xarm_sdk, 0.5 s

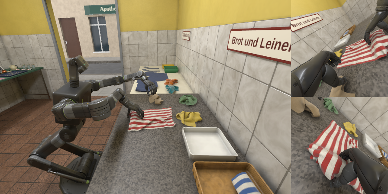R 495 -63 23, 2 0 -100, 100 -3 2, 90, tips 15 -6 124, 21 100 126, 4 99 126, -12 100 122, -27 98 106. L 628 168 105, 20 -36 -91, -45 79 -41, 50, tips 15 -14 125, 21 -79 125, 4 -79 125, -13 -80 122, -28 -81 109. Base. Camera 564 -1005 604, 1 91 -41, 100 -3 -3
right.set_servo_cartesian([495.0, -62.9, 23.1, 179.1, -0.1, 88.2])
right.set_gripper_position(796)
right.move_thumb(14.8, -5.7, 124.4)
right.move_index(20.7, 99.5, 125.6)
right.move_middle(3.5, 98.8, 125.5)
right.move_ring(-12.4, 99.6, 121.7)
right.move_little(-27.2, 98.0, 105.6)
left.set_servo_cartesian([628.0, 168.1, 104.5, -155.8, 0.0, -150.2])
left.set_gripper_position(444)
left.move_thumb(15.1, -14.2, 124.7)
left.move_index(21.3, -79.4, 125.4)
left.move_middle(4.2, -79.4, 125.4)
left.move_ring(-12.7, -79.6, 121.6)
left.move_little(-27.8, -81.3, 108.9)
base.move(0.0, 0.0, 0.0)

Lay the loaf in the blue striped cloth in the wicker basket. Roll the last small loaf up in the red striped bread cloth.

right.set_servo_cartesian([495.0, -62.3, 20.0, 179.1, -0.1, 88.2])
right.set_gripper_position(723)
right.move_thumb(14.8, -0.7, 124.4)
right.move_index(20.7, 95.5, 125.6)
right.move_middle(3.5, 94.8, 125.5)
right.move_ring(-12.4, 95.1, 121.7)
right.move_little(-27.2, 93.5, 107.6)
left.set_servo_cartesian([628.0, 168.3, 104.5, -155.8, 0.0, -150.2])
left.set_gripper_position(448)
left.move_thumb(15.2, -14.0, 124.7)
left.move_index(21.3, -79.5, 125.4)
left.move_middle(4.3, -79.8, 125.4)
left.move_ring(-12.7, -79.8, 121.6)
left.move_little(-27.8, -81.5, 108.8)
base.move(0.0, -0.1, 0.0)
